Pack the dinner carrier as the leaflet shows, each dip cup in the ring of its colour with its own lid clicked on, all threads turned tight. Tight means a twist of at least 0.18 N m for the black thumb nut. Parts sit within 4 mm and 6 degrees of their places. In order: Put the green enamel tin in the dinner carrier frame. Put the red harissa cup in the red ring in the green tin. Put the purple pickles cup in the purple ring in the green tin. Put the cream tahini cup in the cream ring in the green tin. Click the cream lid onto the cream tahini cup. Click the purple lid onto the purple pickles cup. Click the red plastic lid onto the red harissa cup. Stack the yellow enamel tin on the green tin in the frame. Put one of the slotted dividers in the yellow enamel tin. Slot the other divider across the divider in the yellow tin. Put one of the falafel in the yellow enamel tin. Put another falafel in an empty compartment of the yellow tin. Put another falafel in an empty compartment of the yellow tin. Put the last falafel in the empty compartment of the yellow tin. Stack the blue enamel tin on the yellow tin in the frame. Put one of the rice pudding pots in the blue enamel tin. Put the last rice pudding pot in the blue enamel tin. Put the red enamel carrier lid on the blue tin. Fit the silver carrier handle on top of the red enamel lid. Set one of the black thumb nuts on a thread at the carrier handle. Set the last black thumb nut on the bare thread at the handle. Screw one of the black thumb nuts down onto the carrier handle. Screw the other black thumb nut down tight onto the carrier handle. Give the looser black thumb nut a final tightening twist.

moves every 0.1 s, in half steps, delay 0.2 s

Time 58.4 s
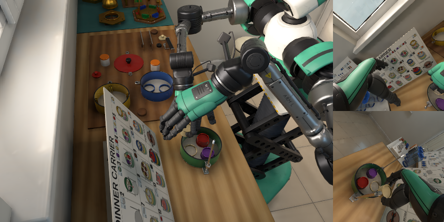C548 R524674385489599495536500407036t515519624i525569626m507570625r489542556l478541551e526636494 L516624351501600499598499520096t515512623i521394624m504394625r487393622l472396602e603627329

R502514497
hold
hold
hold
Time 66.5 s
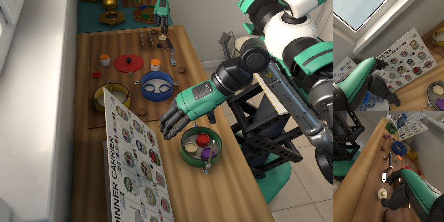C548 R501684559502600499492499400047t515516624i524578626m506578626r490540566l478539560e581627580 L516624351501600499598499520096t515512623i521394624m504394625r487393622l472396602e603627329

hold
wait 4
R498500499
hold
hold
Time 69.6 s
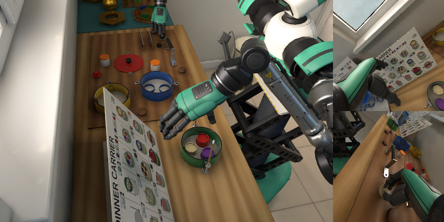C548 R498694558502600499493499400012t515532624i524558626m506559625r490540566l478539560e576630579 L517624351501600499598499520096t515512623i521394624m504394625r487393622l472396602e603627329

Rt500505499i499496499m500499499
Rt501511498i499493499m500499499r500500498l501500498
Ri499494499m500500499r500500497
Rm500498498l501500497
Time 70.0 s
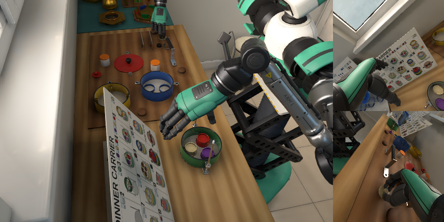C548 R498694558502600499493499400012t515530624i524558626m506555626r490540566l478539560e576630579 L517624351501600499598499520096t515512623i521394624m504394625r487393622l472396602e603627329

Rt501510497i499494498m500496498r500500497l501500497
Rt501511497r500500497
Rr500500497l500500498
Ri498493497r500500497l500500498
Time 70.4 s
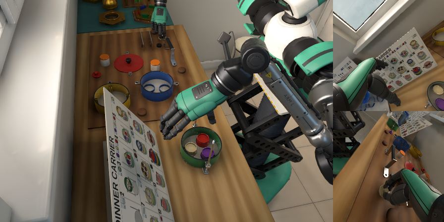C548 R498694558502600499493499400009t515533624i524556626m506557625r490540563l479539557e576630579 L517624351501600499598499520096t515512623i521394624m504394625r487393622l472396602e603627329

R502496501l500500498
R501474498r500501497l500501498
R500452493
R493444462
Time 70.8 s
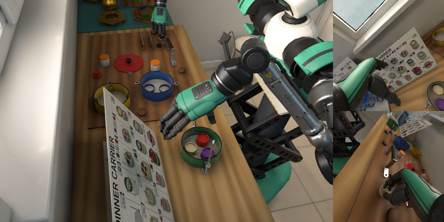C548 R498694558502600499493499400008t515533624i524556626m507557625r490540560l479539554e576630579 L517624351501600499598499520096t515512623i521394624m504394625r487393622l472396602e603627329

R485450429t503511497r499501498l500501499
R476466401500498500500
R475480392
R473488388r500502499l500501499
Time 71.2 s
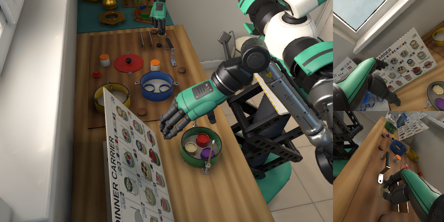C548 R497685552502600499493499400008t515533624i524556626m507557625r490541557l479540552e577629579 L517624351501600499598499520096t515512623i521394624m504394625r487393622l472396602e603627329

R475488389500498500500e457512484
R476486388t502512496
R476486388i498492497
R476488388
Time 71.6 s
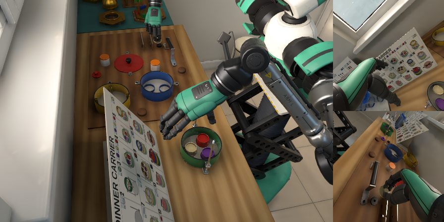C548 R492681530502600499494500400008t515533624i524556626m507556625r490543556l478542551e569632576 L516624351501600499598499520096t515512623i521394624m504394625r487393622l472396602e603627329

R476488388499498502500t502512496
R479490387m499495498e441510462
R484490387t502513496e444506458
R487490386i498491497e444506454
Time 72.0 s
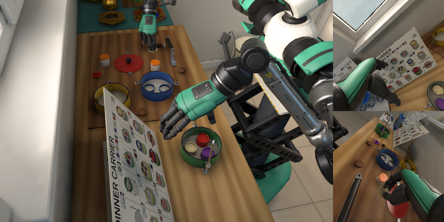C548 R487679507502600500495500400008t515534624i524556626m507557625r490543556l478542551e558635570 L517624351501600499598499520096t515512623i521394624m504394625r487393622l472396602e603627329

R493488385499498502500t502514496e447506451
R500492386e449506448
R504494386e454502448
R511496387e456502445
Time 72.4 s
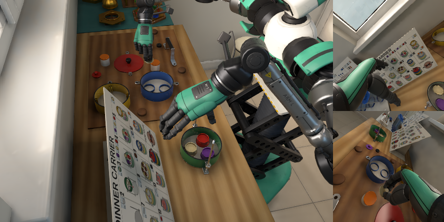C548 R484677484502600499496500400008t515534624i524556626m506556625r490543556l478542551e546636561 L516624351501600499598499520096t515512623i521394624m504394625r487393622l472396602e603627329

R516496387499498502500
R523496388
R527498389
R533500391500498500500
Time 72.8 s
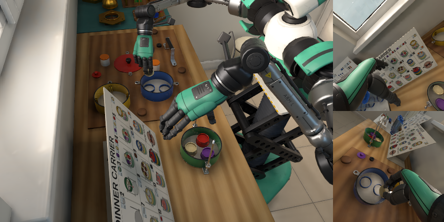C548 R486676461502600499497499400007t515534624i524557626m506556625r490543556l478542551e537637550 L516624351501600499598499520096t515512623i521394624m504394625r487393622l472396602e603627329

R538500391e469494435
R544500393e473492435
R547502396499500502500e476494435
R553504398499498502500e480498433
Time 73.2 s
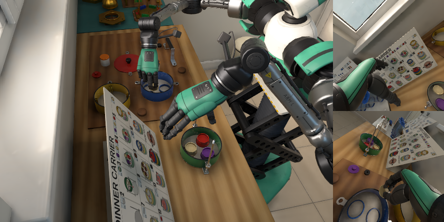C548 R492676442502600500499500400007t515534624i524557626m506556625r490543556l478542551e530637537 L516624351501600499598499520096t515512623i521394624m504394625r487393622l472396602e603627329

R556506400i498490496e482498430
R556504400e486498428
R556504400e490498423
R556504400499498502500e493496418
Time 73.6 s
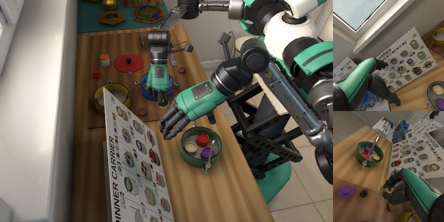C548 R503677419502600500500500400007t515534624i524556626m506556625r490543556l478542551e526636523 L516624351501600499598499520096t515512623i521394624m504394625r487393622l472396602e603627329

R558504401e499496417
R557506403e504496414
R556504404498498499500e508496414
R547504420
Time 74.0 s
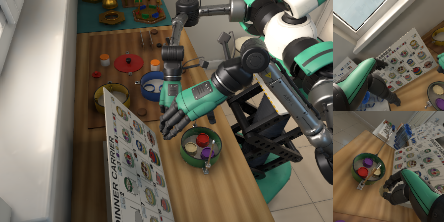C548 R513678401501600500501500400007t515534624i524556626m506556625r490543556l478542551e524636506 L516624351501600499598499520096t515512623i521394624m504394625r487393622l472396602e603627329

R537502440
R518500469499500502500
R508500489
R500500500
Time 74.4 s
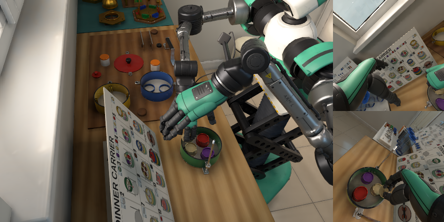C548 R525679382502600500502500400007t515534624i524556626m506556625r490543556l478542551e526635491 L517624351501600500598499520096t515512623i521394624m504394625r487393622l472396602e603627329

hold
hold
hold
hold
hold
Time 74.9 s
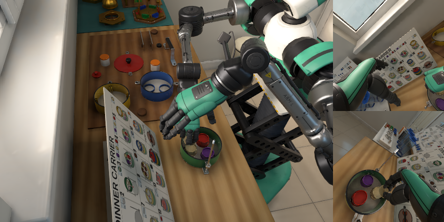C548 R526679381501600499502499400007t515534624i524556626m506556625r490543556l478542551e527635490 L516624351501600500598499520096t515512623i521394624m504394625r487393622l472396602e603627329

R502506501504500495500
R506514499510500490500
R507524498516500485500
R505528496519500481500
R501528496515500483500
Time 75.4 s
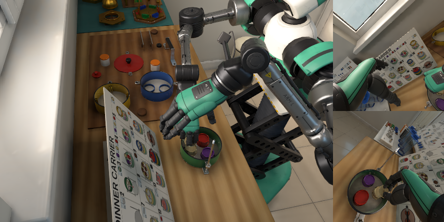C548 R526680381505600502502502400007t515534624i524556626m506556625r490543556l478542551e527636488 L517624351501600499598499520096t515512623i521394624m504394625r487393622l472396602e603627329

R498522496511500488500
R498516499508500493500t504514495i497489496m500496498
R500510500
R497506498500500500500
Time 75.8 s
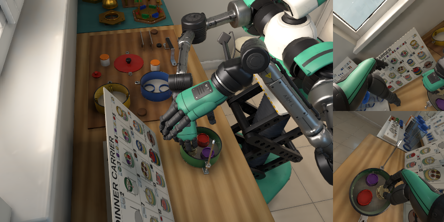C548 R527686381516598514503513401007t515534624i524556626m506556625r490543556l478542551e530638482 L516624351501600499598499520096t515512623i521394624m504394625r487393622l472396602e603627329

R496502495
R496500495
R497500498499500502500
R497500500495500506500
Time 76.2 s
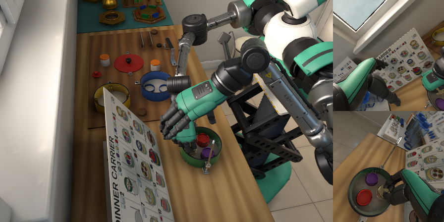C548 R526687380517598514503514401007t516534624i524556626m506556625r490543556l478542551e531639480 L516624351501600499598499520096t515512623i521394624m504394625r487393622l472396602e603627329

R500502503490500510500
R505504506484502515500
R508504509480502520500e484498548
R508504509483500517500
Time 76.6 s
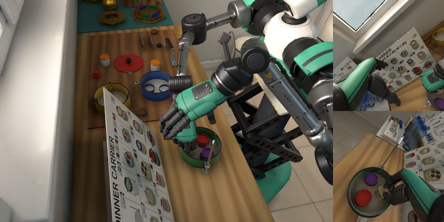C548 R526687380512599510503509400007t516534624i524556626m506556625r490543556l478542551e530639482 L517624351501600500598499520096t515512623i521394624m504394625r487393622l472396602e603627329

R506504505490498510500t502514496m500497499
R505512504495500504500
R503520502
R502528501
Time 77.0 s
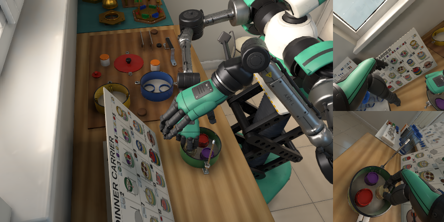C548 R527688381502600499502499400007t515534624i524556626m506556625r490543556l478542551e528639489 L517624351501600499598499520096t515512623i521394624m504394625r487393622l472396602e603627329

R502530501
R502530501t502514495i498493497m500495497
hold
hold
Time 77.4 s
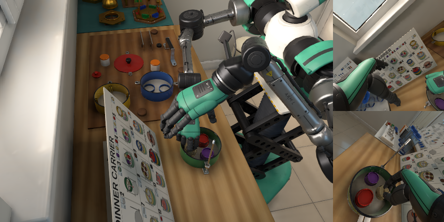C548 R527689381501600498501498400007t515534624i524555625m506556625r490543556l478542551e528640490 L517624351501600499598500520096t515512623i521394624m504394625r487393622l472396602e603626329

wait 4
R502514501t501507498i499496499m500497499
R500502500t500501500i500499500m500499500
R500500500t500499500i500501500m500501500
Rt500498500i500502500m500502500
Rt500498500i500503500m500503500
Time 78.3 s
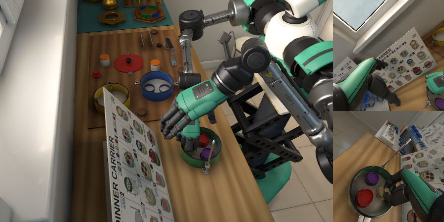C548 R527689381502600499501499400008t514533624i524556625m506556624r490543556l478542551e528640490 L517624351501600499598499520096t515512623i521394624m504394625r487393622l472396602e603627329

Rt500497500i500503500m500504500
Ri500503500
R500496500i500503500
R500478500i500503500
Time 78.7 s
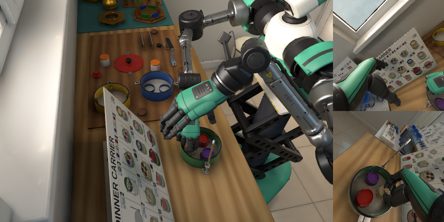C548 R527689381502600499501499400013t514530624i524558625m506559624r490543556l478542551e528640490 L517624351501600499598499520096t515512623i521394624m504394625r487393622l472396602e603627329

R498456506497502500500t500501500i500503500m500502500r500499501l500500501
R487448531497512500500t501501500i500503500m500502501r500498504l500498504e488470536
R474456563500522500500m500503501r500499503l500499503e483468564
R464472585502532501500r500498506l501498505e484474585
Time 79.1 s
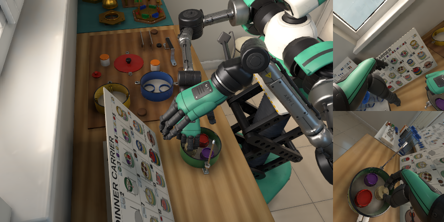C548 R527686381502600499501499400017t514529624i524561625m506561624r490543556l478542551e527638491 L516624351501600500598499520096t515512623i521394624m504394625r487393622l472396602e603627329

R465490598501536498500i500501500r500499504l501500503e490486594
R476498604501538498500r500500504l500500503e498488600
R490500607502536497500r500500503l500500502e505490601
R509500606503536500500
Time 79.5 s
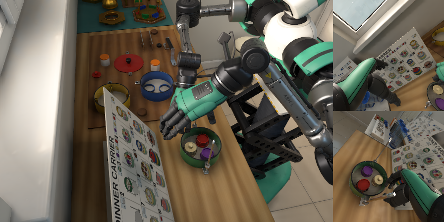C548 R521679396501600498482498402019t515530624i524564625m506564625r490540562l478540556e524633506 L516624351501600500598499520096t515512623i521394624m504394625r487393622l472396602e603627329

R522502605503534500500r500500502l501500501
R531502603503534500500r500500501l501500501
R532506595504530498500r500500501
R525520568504522498500
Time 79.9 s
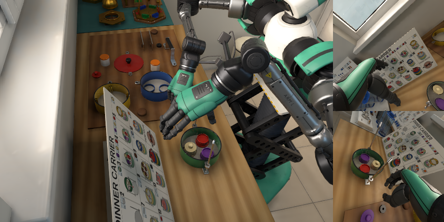C548 R521679417501600498458499409020t515530624i524564625m506564625r490541565l478540558e526632526 L517624351501600500598499520096t515512623i521394624m504394625r487393622l472396602e603627329

R514534535l500499501e511508528
R504530511501504498500
hold
hold
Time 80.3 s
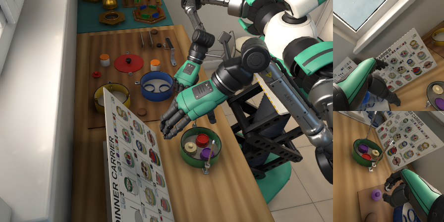C548 R526682431502600499444500417020t515530624i524564625m506564625r490541566l479539559e530633538 L517624351501600500598499520096t515512623i521394624m504394625r487393622l472396602e603627329

hold
hold
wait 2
R509514502500502500500t500498500i500502500m500502500
R513530502499504502500
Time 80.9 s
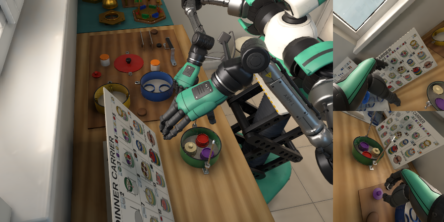C548 R525684432502600499444501417020t515530624i524564625m506564625r490540566l479539560e531633538 L517624351501600499598499520096t515512623i521394624m504394625r487393622l472396602e603627329

R513540502
R504540501
R502536501
R500528500
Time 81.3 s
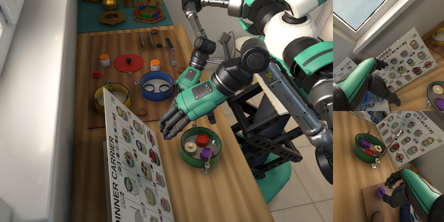C548 R527690432502600499442500418023t515528624i524566625m506566625r490540566l479539560e531636538 L517624351501600499598499520096t515512623i521394624m504394625r487393622l472396602e603627329

hold
R500504500
hold
hold
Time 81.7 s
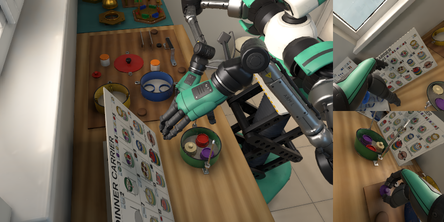C548 R527694432502600499442500418023t515528624i524566625m506566625r490540566l479539560e531639538 L517624351501600499598499520096t515512623i521394624m504394625r487393622l472396602e603627329

Rt500503500i500496500m500496500
hold
Ri500496500m500496500
Rt500503500i500496500m500495500
Ri500496500
Rt500502501i500496500m500495500
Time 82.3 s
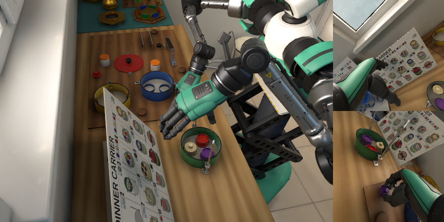C548 R527694432502600499442500418016t515531624i524562625m506562625r490540566l479539560e531639538 L517624351501600500598499520096t515512623i521394624m504394625r487393622l472396602e603627329

Rt500503501i500495500m500495500
R502500501t500501500i500495500m500495500
Rt500499500i500495500m500501500
Rt501507498i499499499m500498498
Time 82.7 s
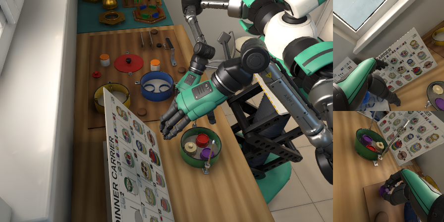C548 R527694432502600499442500418010t515532625i524557626m506557626r490540566l479539560e531639538 L517624351501600499598499520096t515512623i521394624m504394625r487393622l472396602e603627329

Rt501514496i499498498m500496497r500500497l501501498
hold
Rt501511497i499496498m500495498r500500497l501500497
Ri499495498r500500497l501500497
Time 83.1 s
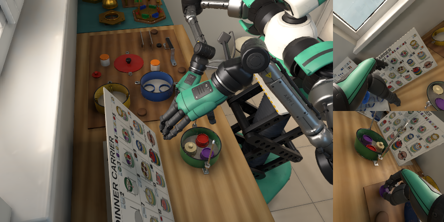C548 R528694432502600499442500418008t515534624i524557625m506557625r490541565l479539559e531639538 L517624351501600499598499520096t515512623i521394624m504394625r487393622l472396602e603627329

Rr500500497
Rm500494498r500500497l500500498
Rr500500497l500500498
R500496500
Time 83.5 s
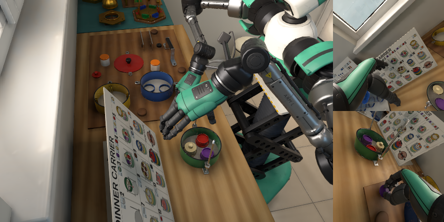C548 R527694432502600499442500418008t515534624i524557625m506557625r490540561l479539556e531639538 L517624351501600500598499520096t515512623i521394624m504394625r487393622l472396602e603627329

R500474500t500510497r500501497l500501498
R501448498e496470499
R510422490t500511497l500501498e491458488
R522408477m499494497r499501499e485454474
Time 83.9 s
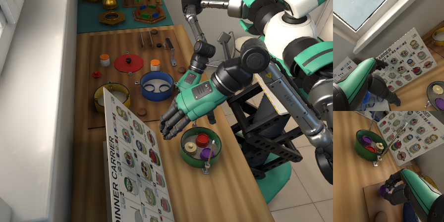C548 R527691432502600499442500418008t515534624i524557625m507557625r490541558l479540553e531638538 L516624351501600499598499520096t515512623i521394624m504394625r487393622l472396602e603627329

R542414456500498500500l500501499e478458449
R557428440i498495499r499501499
R565438429500496500500t501512496r500501499
R565442426t501513496i499494498m500493497
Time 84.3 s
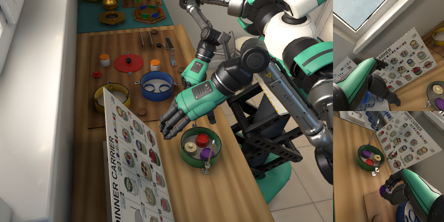C548 R533675426502600499443500418008t515534624i524557625m506556625r490542557l478541551e528630533 L517624351501600499598499520096t515512623i521394624m504394625r487393622l472396602e603627329

R558452418498496499500r500501499
R546462407498496499500t500513496e497472393
R524480396500494500500e503480395
R503498391500494500500i498494498e510490398
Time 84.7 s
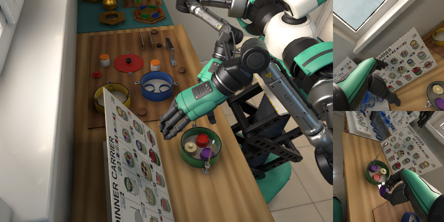C548 R545664411502600499445500417008t515534624i524557625m506556625r490543556l478541551e524624514 L517624351501600499598499520096t515512623i521394624m504394625r487393622l472396602e602627329

R482518393
R470528396497496500500
R466546408497496500500
R470558423
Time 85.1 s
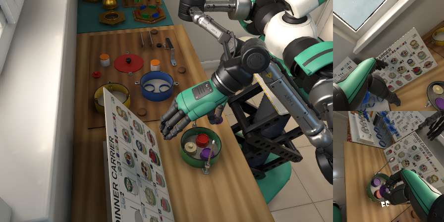C548 R546664389502600500447501415008t515534624i524557625m506556625r490543556l478541551e526621494 L517624351501600499598499520096t515512623i521394624m504394625r487393622l472396602e603627329

R480562453499498502500
R490560483
R497538500e499514502
R499516504e498502503
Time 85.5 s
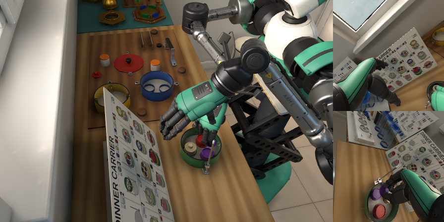C548 R541675376503600500449501414008t515534624i524557625m506556625r490543556l478541551e530627481 L516624351501600499598499520096t515512623i521394624m504394625r487393622l472396602e603627329

hold
hold
hold
hold
